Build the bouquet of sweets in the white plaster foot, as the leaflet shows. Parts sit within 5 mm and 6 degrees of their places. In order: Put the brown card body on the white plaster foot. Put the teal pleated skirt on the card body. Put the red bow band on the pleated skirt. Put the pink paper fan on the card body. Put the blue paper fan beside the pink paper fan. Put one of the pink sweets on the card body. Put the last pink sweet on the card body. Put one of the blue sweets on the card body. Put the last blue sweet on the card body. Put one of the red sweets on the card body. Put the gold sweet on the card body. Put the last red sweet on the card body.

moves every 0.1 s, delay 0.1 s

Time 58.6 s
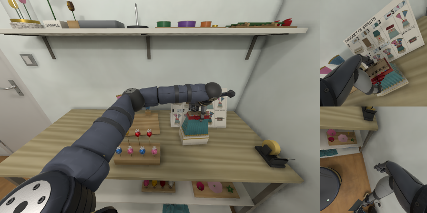C531 R617602233468591473570542558096t515488623i521606624m504606625r487607622l472604602e614565153 L557593376505600500505500400064t515492624i524413625m506413625r490460565l479460559e475552348 E534532

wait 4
L500501500
hold
hold
hold
Lm500499500
Lt500503500i500497500m500497500r500500501
Lt500507500i500493500m500494500l500501501
Lt500508500i500493500m500493500r500500501
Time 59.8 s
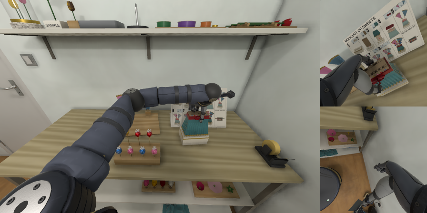C531 R617602233468591473570542558096t515488623i521606624m504606625r487607622l472604602e614565153 L557594376505600500505500400067t515494624i524412625m506411625r490460565l479460559e475552348 E534532

L500499500
hold
hold
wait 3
L499499500
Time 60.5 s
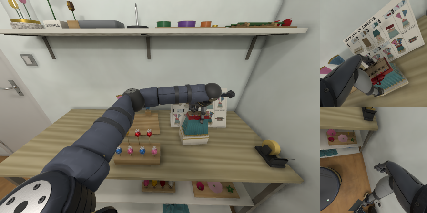C531 R617602233468591473570542558096t515488623i521606624m504606625r487607622l472604602e614565153 L557593376505600500505500400080t515501624i524406625m506406625r490460566l479461560e475552348 E534532

L499497500
L499491500
L498484501e499489499
L493477503
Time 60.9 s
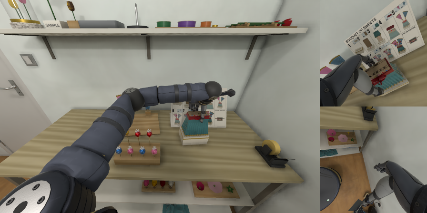C531 R617602233468591473570542558096t515488623i521606624m504606625r487607622l472604602e614565153 L557591376505600500505500400080t515501624i524406625m506406625r490460566l479461560e475551348 E534532

L486474506
L476476512
L466478518500499501500
L458482522
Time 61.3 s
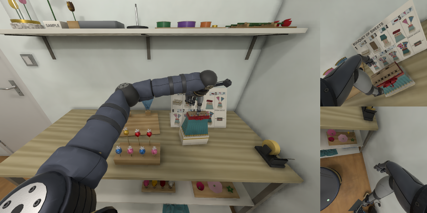C531 R617602233468591473570542558096t515488623i521606624m504606625r487607622l472604602e614565153 L549581380505600500506500400080t515501624i524406625m506406625r490460566l479461560e470547348 E534532

L454486524e461495501
L452489526501500500500e458496499
L451491527
L451495527
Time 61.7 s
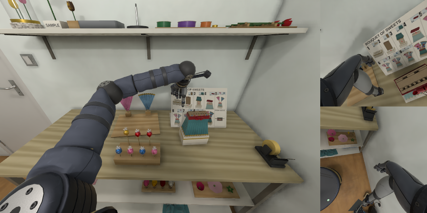C531 R617602233468591473570542558096t515488623i521606624m504606625r487607622l472604602e614565153 L530575391504600501506501400080t515501624i524406625m506406625r490460566l479461560e454545349 E534532

L451497527500499501500
L451499527
L451500527e469503493
L450501527500500501500e469503491
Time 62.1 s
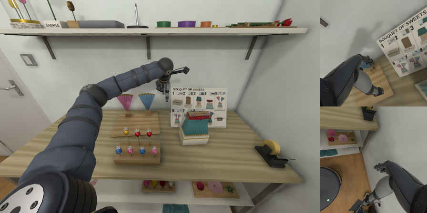C531 R617602233468591473570542558096t515488623i521606624m504606625r487607622l472604602e614565153 L509574403503600501507501400080t515501624i524406625m506406625r490460566l479461560e439547347 E534532

L450501526e472504491
L451502526
L451503527
L450504526501500501500
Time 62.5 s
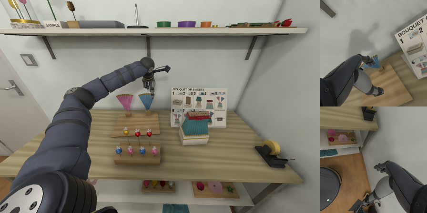C531 R617602233468591473570542558096t515488623i521606624m504606625r487607622l472604602e614565153 L488575415503600501507501400080t515501624i524406625m506406625r490460566l479461560e427549344 E534532

L450505526
L450505525
L451504525500499501500e490500494
L450504525
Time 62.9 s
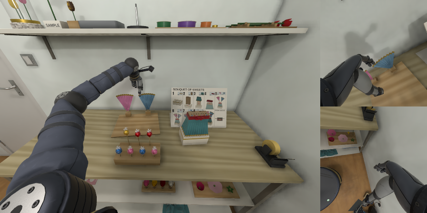C531 R617602233468591473570542558096t515488623i521606624m504606625r487607622l472604602e614565153 L466577427502600501507501400080t515501624i524406625m506406625r490460566l479461560e420552341 E534532

L450504525
L451505523500500501500
L454504521
L463502517
